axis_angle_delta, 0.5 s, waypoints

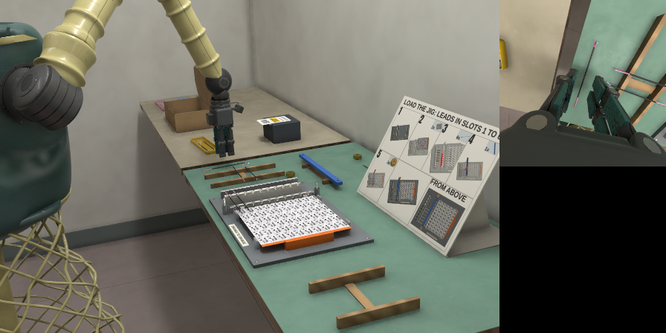R 676 -185 61, 0 0 -100, -47 -88 0, 29. Base. Camera -597 -1501 642, 68 65 -33, 67 -74 -7

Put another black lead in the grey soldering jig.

position: 0.0 0.0 -1.3; rotation: 0.24 -0.52 0.82 0.4
base: 0.0 0.0 0.0
